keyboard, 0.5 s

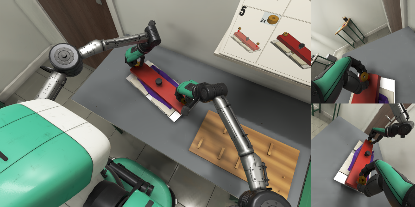R 53 696 350, 0 100 0, -63 0 77, 22, tips 15 28 124, 24 64 125, 6 67 125, -11 42 56, -22 42 51. L -165 714 579, 0 100 -1, 99 0 -11, 22, tips 15 -27 124, 23 -64 125, 7 -63 125, -10 -43 56, -22 -42 51. Base. Camera 783, -9 89 44, 100 10 0

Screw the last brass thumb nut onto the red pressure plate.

R> d1 f10 w1 x15 L> x15
